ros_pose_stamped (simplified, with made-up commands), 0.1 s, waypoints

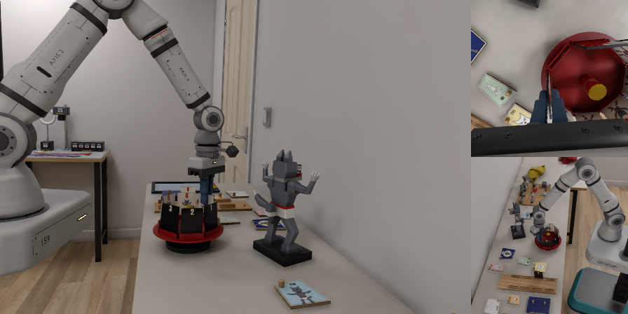R 478 207 110, 0 0 -100, -50 -86 0, 6. Camera 579 -691 351, -3 99 -13, 100 3 5
pose: {position: {x: 0.4781, y: 0.2075, z: 0.1096}, orientation: {x: -0.966, y: 0.260, z: -0.001, w: 0.001}}
gripper: {position: 0.0063}

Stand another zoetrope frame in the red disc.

pose: {position: {x: 0.4780, y: 0.2075, z: 0.1099}, orientation: {x: -0.967, y: 0.253, z: -0.001, w: 0.001}}
gripper: {position: 0.0221}
